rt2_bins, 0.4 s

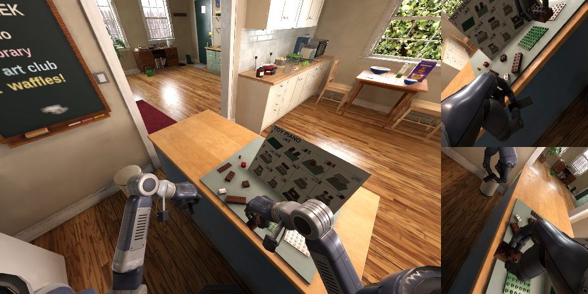R 340 -130 1004, 0 0 -100, 80 60 0, 25, tips 14 26 124, 23 66 125, 5 66 124, -10 43 56, -22 42 51. L 413 118 975, 0 0 -100, -46 89 0, 4, tips 18 -33 107, 19 -59 108, 6 -45 63, -10 -43 56, -22 -42 51. Base. Camera 117 -1 1554, 75 -1 -66, -1 -100 0

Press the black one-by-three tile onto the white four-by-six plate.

0 147 113 101 129 128 144 227 128 128 128 128 128 128 128 128 128 128 128 128 128 128 128 128 128 128 128 128 128 255 128 128 128 128 128 128 128 128 128 128 128 128 128 128 128 128 128 128
